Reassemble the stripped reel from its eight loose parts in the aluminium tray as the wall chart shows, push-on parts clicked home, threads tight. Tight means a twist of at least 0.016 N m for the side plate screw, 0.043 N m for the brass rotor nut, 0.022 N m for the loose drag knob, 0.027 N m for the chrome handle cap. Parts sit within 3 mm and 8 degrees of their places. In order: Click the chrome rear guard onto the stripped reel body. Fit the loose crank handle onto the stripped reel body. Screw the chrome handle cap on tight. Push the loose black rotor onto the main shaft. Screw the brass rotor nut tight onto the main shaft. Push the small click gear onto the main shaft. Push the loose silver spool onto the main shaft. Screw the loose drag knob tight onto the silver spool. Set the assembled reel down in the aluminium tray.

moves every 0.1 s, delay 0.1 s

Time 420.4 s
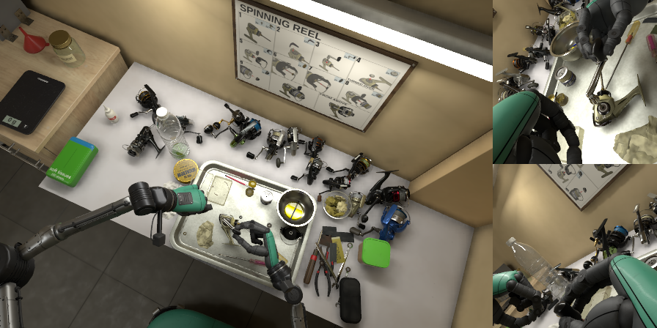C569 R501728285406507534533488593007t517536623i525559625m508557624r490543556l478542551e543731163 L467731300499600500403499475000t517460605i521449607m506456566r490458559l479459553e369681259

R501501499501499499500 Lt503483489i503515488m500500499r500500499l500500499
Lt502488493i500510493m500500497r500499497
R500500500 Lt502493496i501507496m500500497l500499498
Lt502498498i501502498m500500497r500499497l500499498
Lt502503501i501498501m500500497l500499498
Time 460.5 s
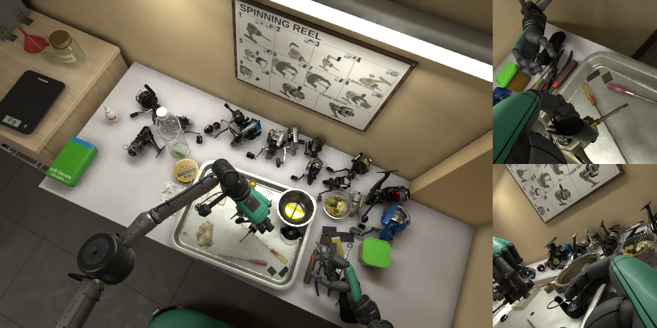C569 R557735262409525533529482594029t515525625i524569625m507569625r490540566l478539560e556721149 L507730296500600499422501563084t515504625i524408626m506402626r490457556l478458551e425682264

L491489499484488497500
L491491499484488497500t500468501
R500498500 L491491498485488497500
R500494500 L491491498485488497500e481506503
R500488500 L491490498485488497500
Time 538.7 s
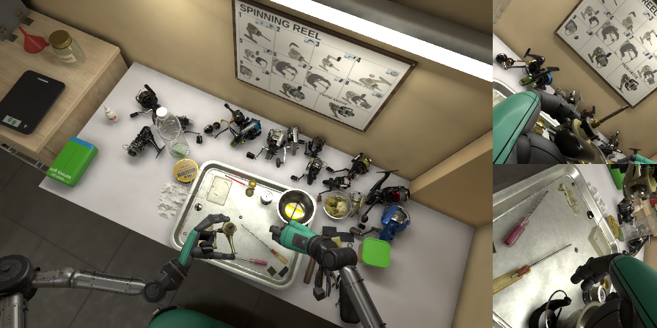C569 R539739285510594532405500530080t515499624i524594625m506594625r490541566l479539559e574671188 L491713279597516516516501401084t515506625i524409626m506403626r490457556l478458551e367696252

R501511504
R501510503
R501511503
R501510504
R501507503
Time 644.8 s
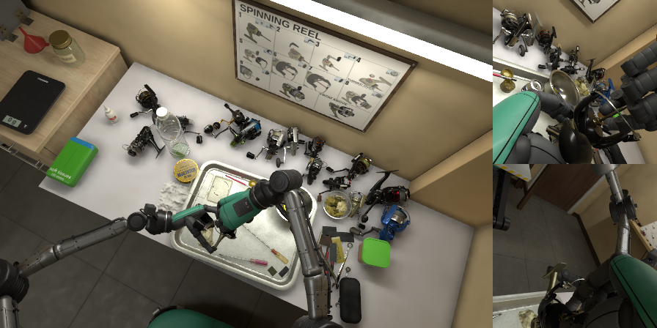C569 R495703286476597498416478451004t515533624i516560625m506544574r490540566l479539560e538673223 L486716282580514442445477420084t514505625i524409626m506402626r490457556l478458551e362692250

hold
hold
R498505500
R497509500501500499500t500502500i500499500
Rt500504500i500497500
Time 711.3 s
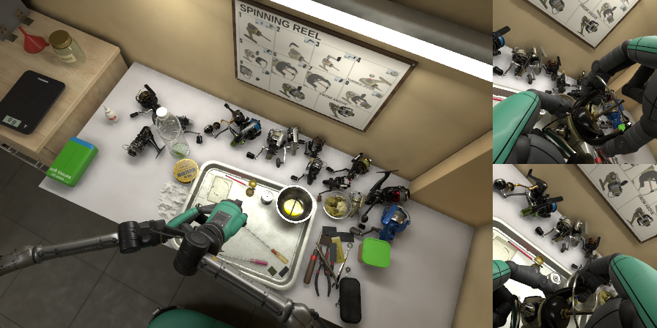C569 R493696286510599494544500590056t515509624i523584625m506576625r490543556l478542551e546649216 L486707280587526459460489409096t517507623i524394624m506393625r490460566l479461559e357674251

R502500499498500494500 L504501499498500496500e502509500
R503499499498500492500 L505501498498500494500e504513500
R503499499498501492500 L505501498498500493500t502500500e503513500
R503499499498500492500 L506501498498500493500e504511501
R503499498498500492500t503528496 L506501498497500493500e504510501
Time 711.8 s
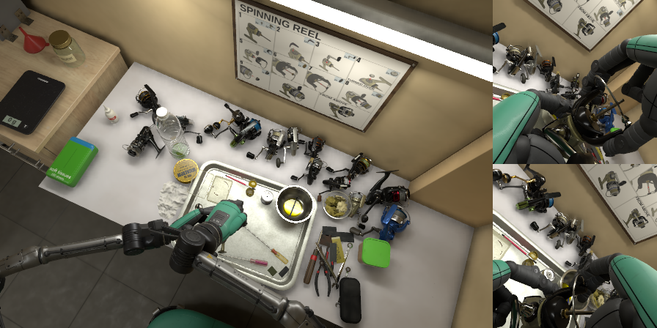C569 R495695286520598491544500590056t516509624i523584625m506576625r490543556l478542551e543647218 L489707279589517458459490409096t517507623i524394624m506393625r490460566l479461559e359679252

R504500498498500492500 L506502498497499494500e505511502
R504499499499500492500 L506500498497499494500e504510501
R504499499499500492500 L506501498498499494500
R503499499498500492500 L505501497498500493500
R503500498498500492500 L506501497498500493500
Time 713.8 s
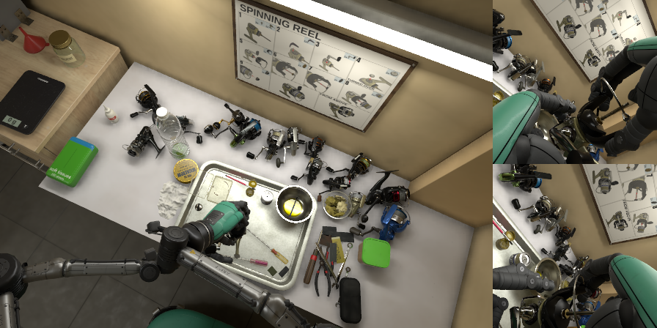C569 R499695284543589483543496590056t514509624i523584625m506576625r490543556l478542551e537645220 L495707277599494485484490402096t517508623i524394624m506393625r490460566l479461559e364690252

Rt506527496i498480497
hold
Lt500499500
hold
hold
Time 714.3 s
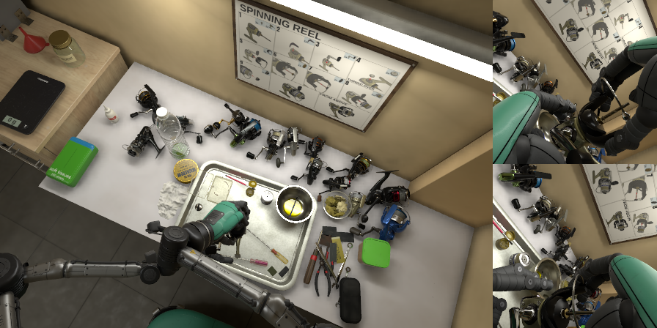C569 R499695284543589483543496590056t515509624i524584625m506576625r490543556l478542551e537645220 L495707277599494486485490402096t517507623i524394624m506393625r490460566l479461559e364690252

Lt501500500
Lt501501500
hold
hold
hold
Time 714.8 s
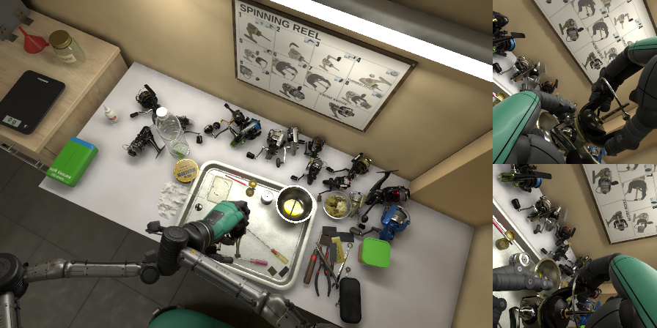C569 R499695284543589483543496590056t515509624i524584625m506576625r490543556l478542551e537645220 L495707277599494486485490402096t516508623i524394624m506393625r490460566l479461559e364690252

hold
hold
hold
hold
hold
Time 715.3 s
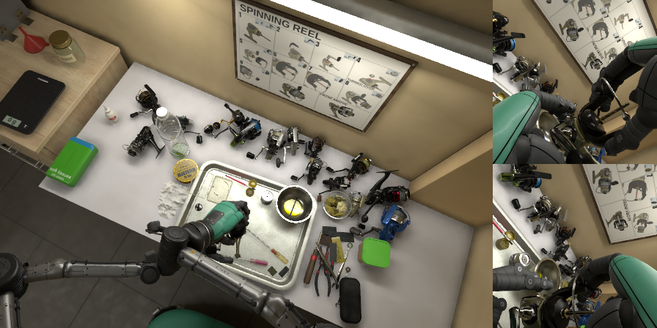C569 R499695284543589483543496590056t515509624i524584625m506576625r490543556l478542551e537645220 L495707277599494486485490402096t516507623i524394624m506393625r490460566l479461559e364690252

hold
hold
L500499499
Lt502500500
hold
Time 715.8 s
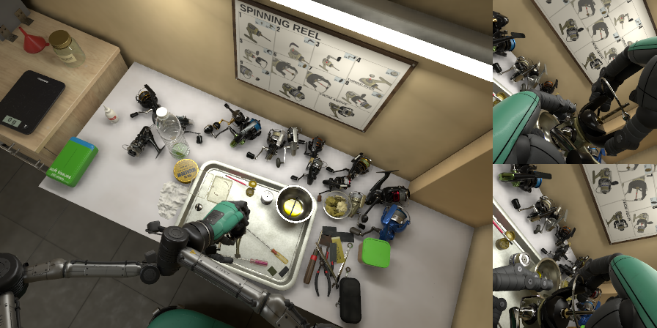C569 R499695284543589483543496590056t515509624i524584625m506576625r490543556l478542551e537645220 L495707277599494486485490402096t516507623i524394624m506393625r490460566l479461559e364690252

hold
hold
Rt506527496
hold
hold
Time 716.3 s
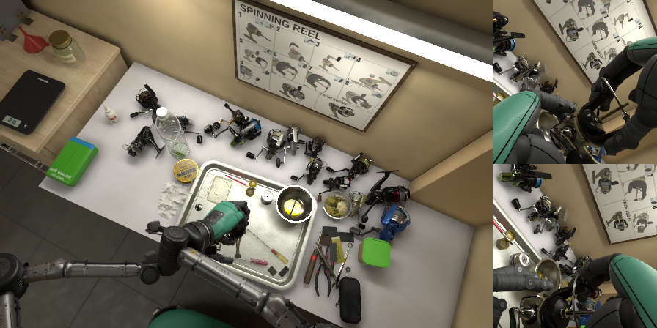C569 R499695284543589483543496590056t515509624i524584625m506576625r490543556l478542551e537645220 L495707277599494486485490402096t517507623i524394624m506393625r490460566l479461559e364690252

hold
hold
L500499500
hold
hold
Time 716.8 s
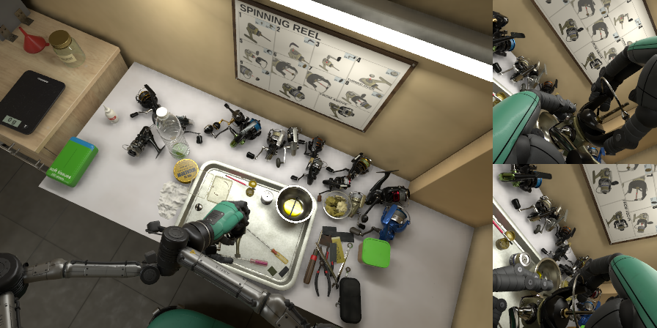C569 R499695284543589483543496590056t516509624i524584625m506576625r490543556l478542551e537645220 L495707277599494486485490402096t517507623i524394624m506393625r490460566l479461559e364690252

hold
hold
L502499500
L505499499499500500500
L507499499499500499500
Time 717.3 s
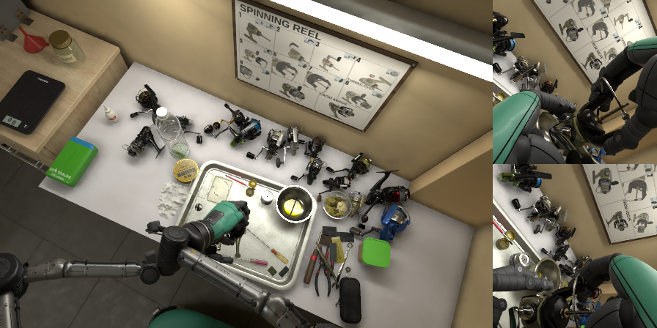C569 R499695284543589483543496590056t515509624i524584625m506576625r490543556l478542551e537645220 L495707277599494486485490402096t517508623i524394624m506393625r490460566l479461559e365690253

L507499500
L507499500500500499500
L506499499
L506499499500500499500
L506499499
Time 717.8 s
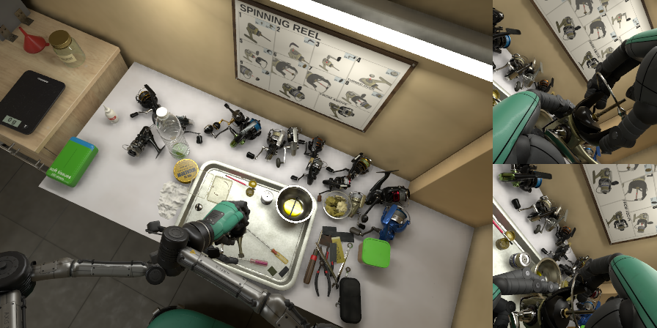C569 R499695284543589483543496590056t516509624i524584625m506576625r490543556l478542551e537645220 L498707277599491485485491402096t517508623i524394624m506393625r490460566l479461559e368692254

hold
hold
L500499500
hold
hold
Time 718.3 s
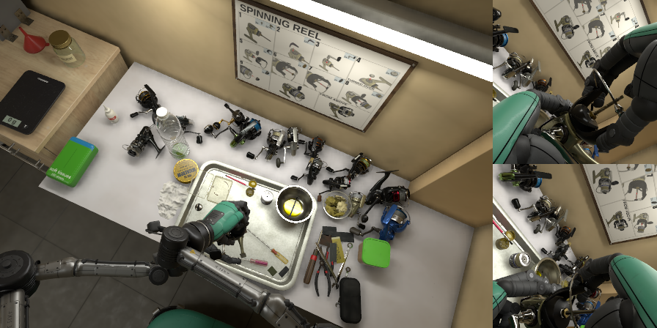C569 R499695284544588483543496590056t516509624i524584625m506576625r490543556l478542551e536645220 L500707277598490485485491402096t517508623i524394624m506393625r490460566l479461559e369693254

hold
hold
hold
hold
hold
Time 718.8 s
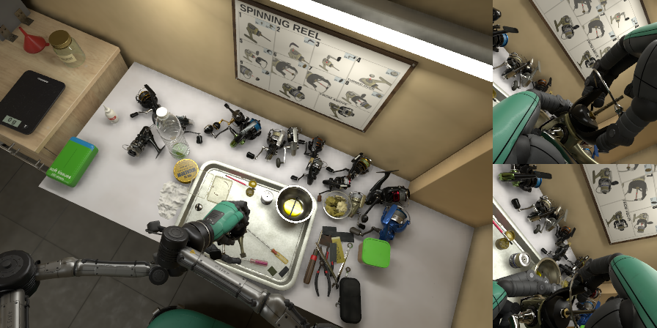C569 R499695284544588483543496590056t516509624i524584625m506576625r490543556l478542551e536645220 L500707277598490485485491402096t517508623i524394624m506393625r490460566l479461559e369693254

hold
hold
hold
hold
hold
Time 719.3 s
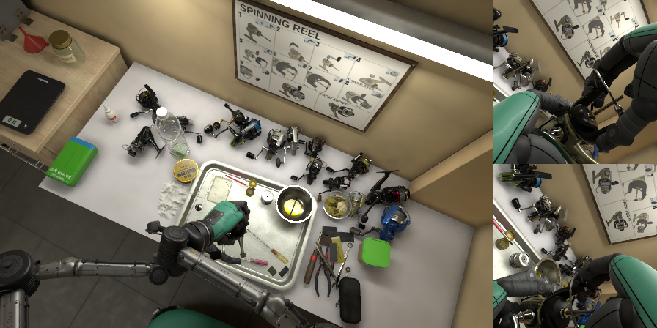C569 R499695284544588483543496590056t516509624i524584625m506576625r490543556l478542551e536645220 L500707277598490485485491402096t517508623i524394624m506393625r490460566l479461559e369693254

hold
hold
Lt502500500
hold
hold
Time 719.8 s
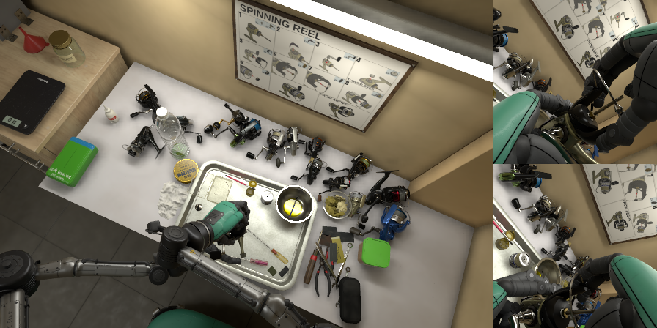C569 R499695284544588483543496590056t516509624i524584625m506576625r490543556l478542551e536645220 L500707277598490485485491402096t517508623i524394624m506393625r490460566l479461559e369693254

hold
hold
hold
hold
hold
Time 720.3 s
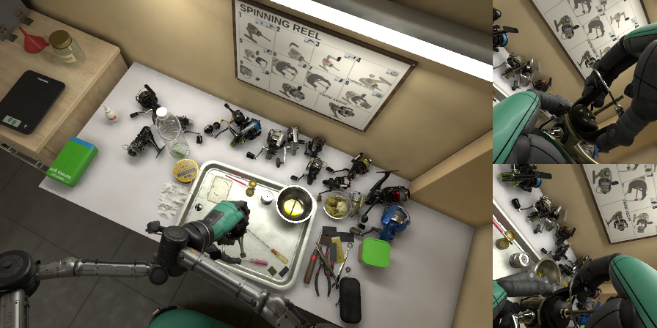C569 R499695284544588483543496590056t516509624i524584625m506576625r490543556l478542551e536645220 L500707277598490485485491402096t517508623i524394624m506393625r490460566l479461559e369693254

hold
hold
hold
hold
hold
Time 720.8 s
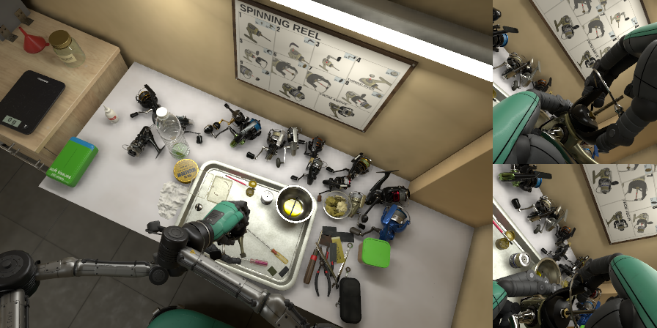C569 R499695284544588483543496590056t516509624i524584625m506576625r490543556l478542551e536645220 L500707277598490485485491402096t517508623i524394624m506393625r490460566l479461559e369693254

hold
hold
hold
hold
hold
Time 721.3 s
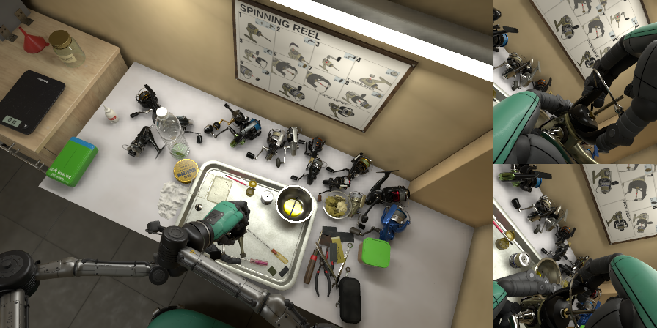C569 R499695284544588483543496590056t516509624i524584625m506576625r490543556l478542551e536645220 L500707277598490485485491402096t517508623i524394624m506393625r490460566l479461559e369693254

R500499499503500497500 L502499500501499498500
R501498498505500495500 L504499501504499496500
R502498498506500494500 L505499501505500495500
R502498498506500494500 L504499501505500495500
R502498498506500494500e498492498 L505498500505500495500
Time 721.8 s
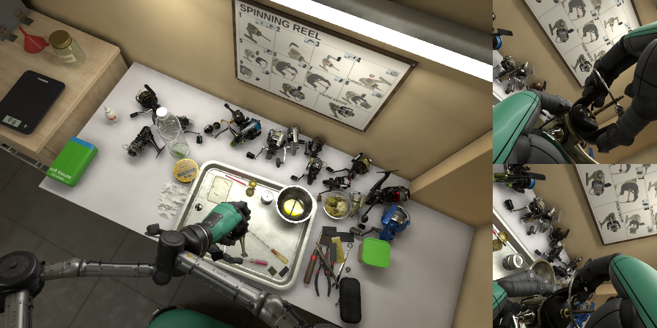C569 R500694284548587488542489590056t516509624i524584625m506576625r490543556l478542551e536644220 L501706277598485485485497401096t517508623i524394624m506393625r490460566l479461559e371697254

R502498497507500494500 L505498500505499495500
R502498497507499494500 L505498501505499495500
R502499497506499494500 L504499500505500496500
R502498498506500494500 L505498501505500496500
R502498499506500494500t504527496 L505498501505500495500
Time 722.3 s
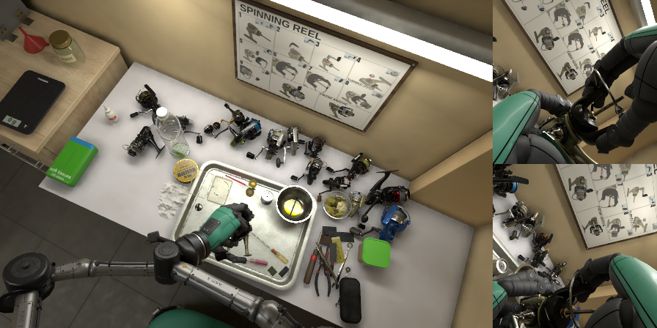C569 R501693283557582497540476588056t516509624i524584625m506576625r490543556l478542551e535641220 L504706277596478484485508401096t517508623i524394624m506393625r490460566l479461559e375701254

R502499498506500494500 L505498501505499495500
R502499498506499495500 L504498501505499496500
R502499498503496496500 L498499500
R501499498500492497500 L492500499500498501500
R500500499498490497500 L488501499498497503500
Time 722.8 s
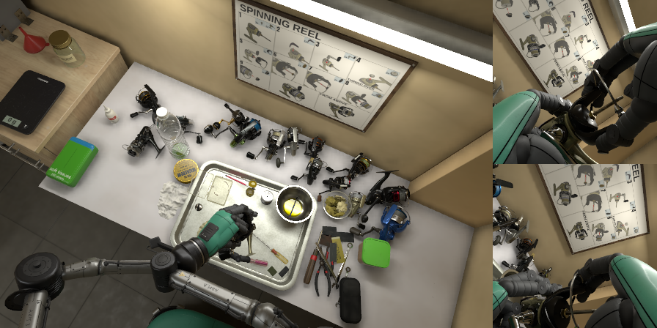C569 R502693283563578505535467588056t515509624i524584625m506576625r490543556l478542551e536640219 L505705278595473483487517402096t517507623i524394624m506393625r490460566l479461559e377702254

R500499499498489497500 L487501498498497503500
R501500499498489497500 L487502499499497503500
R501500499498489498500 L487502499499497502500
R501500499498489498500 L488501499499497502500
R500499499498489498500 L488501499499497503500
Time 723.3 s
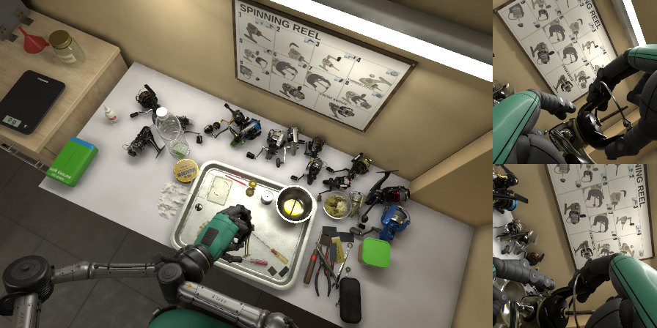C569 R502693283564576513516470594056t516509624i524584625m506576625r490543556l478542551e541639215 L498706278596476488492514401096t518507623i524394624m506393625r490460566l479461559e371701251

R500499499498490497500 L488501499499497503500
R500499499498490498500e508493491 L488502499499498502500t497503501
R500499499498489498500 L492501499499499501500e493496500
R500499499498490498500t501528496i497480498 Lt497504500
R500499499499493499500
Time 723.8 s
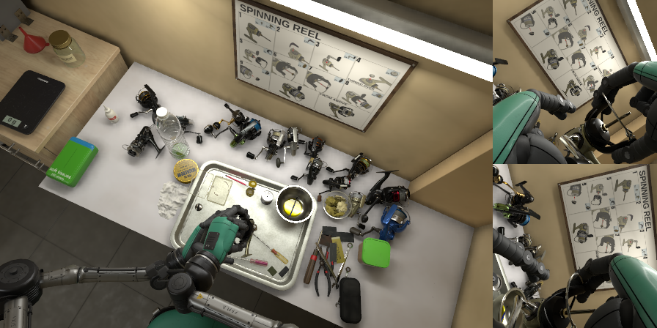C569 R502693283563574523497473596056t517509624i524584625m506575625r490543556l478542551e546636211 L493707278598479492495512401096t516511623i524394624m506393625r490460566l479461559e367699250

hold
hold
hold
L504500500500498499500
L507500499500495498500
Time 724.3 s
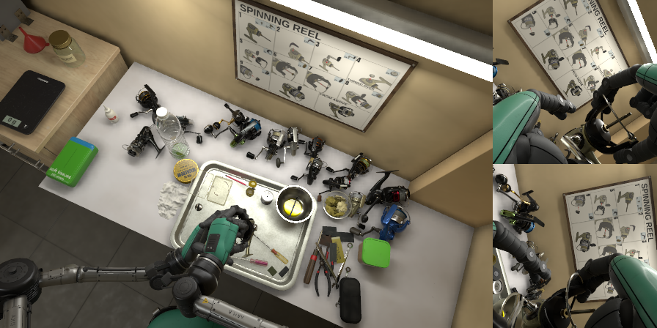C569 R502693283563574525493473596056t516509624i523584625m506575625r490543556l478542551e547637211 L493707278598479493495512401096t515513623i524394624m506393625r490460566l479461559e368700250

L509500498500493498500
L509501499500493498500
L509501499500494497500
R499499499 L509500499500494497500
L509499499
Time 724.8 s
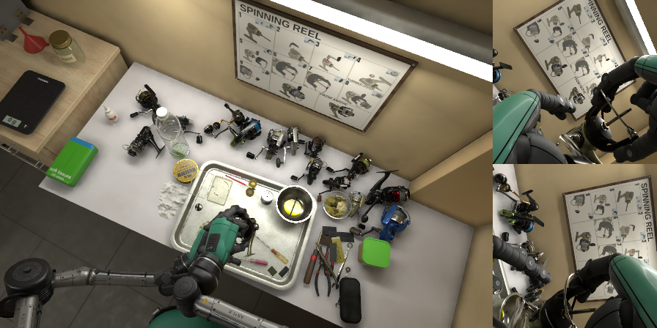C569 R502693283563574525493473596055t515509624i523585625m506576625r490543556l478542551e547637211 L498707278597475503506512401096t515513623i524394624m506393625r490460566l479461559e374706251

L509497500t500498501
L509496501
R498500498499500500500 L509495502
L510495502t501496501
R498501498 L509495502
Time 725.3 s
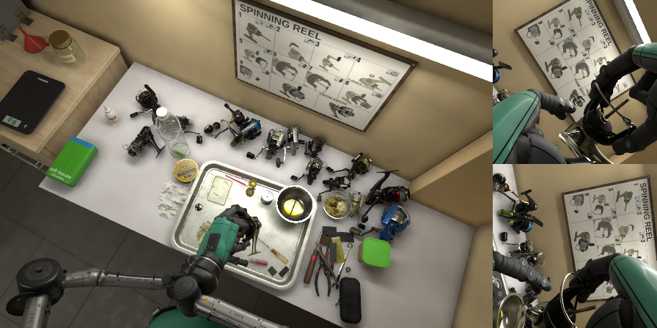C569 R503692283563573525493473596054t512511624i523586625m506575624r490543556l478542551e547636210 L502707277597474505508512401096t514515622i524394624m506393625r490460566l479461559e378708251

Rt508524496 L506495502t502495502
Lt502495502
Rt509523497i498478498m500496500 L502496502
Lt503494502
Rt509522497i497476498 Lt503494502
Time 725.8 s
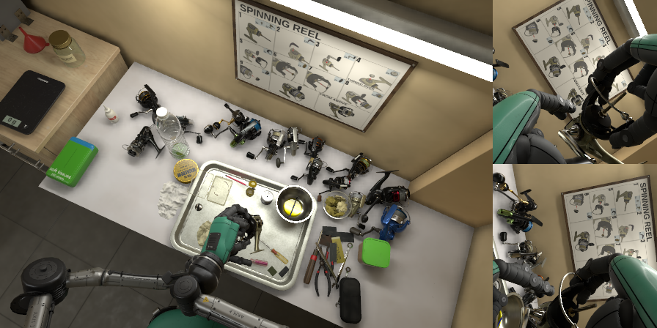C569 R503692283563573525493473596052t512514624i523588625m506573624r490543556l478542551e547636210 L503707277596474505508513401096t514514622i524394624m506393625r490460566l479461559e380708251

Lt502494502
hold
Lt502495502
hold
hold
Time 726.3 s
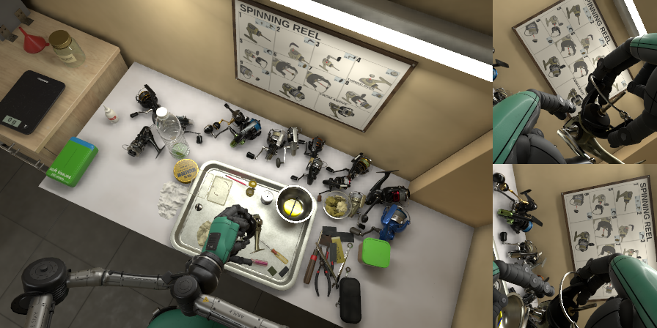C569 R503692283563573525493473596051t513514624i523589625m505573625r490543556l478542551e547636210 L503707277596474505509513401096t514513623i524394624m506393625r490460566l479461559e380708251

Rt509521497i498476498 Lt503494502
hold
Lt503494502
L499498501
L495501500
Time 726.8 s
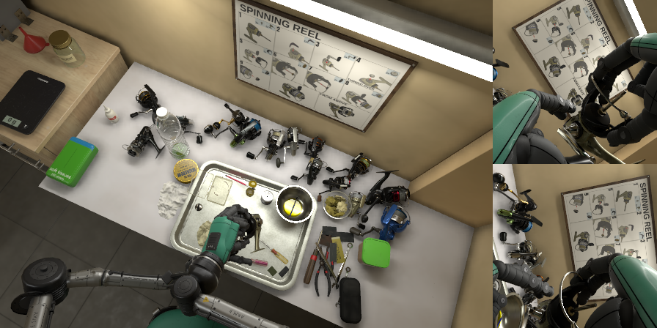C569 R503692283563573525493473596051t515514624i523589625m505573625r490543556l478542551e547636210 L503707277596474505509513401096t515512623i524394624m506393625r490460566l479461559e379708251

L493503500t502495501
Rt505521496i498474497m501498499 L493503499
R500500498499500502500t503522496i498473497 L494502499500501500500t501498500
R502498498498500505500 L494502499499503498500t500501500
R504497498498500507500t500524496i497474497m501501500 L495501500498505497500t499502499
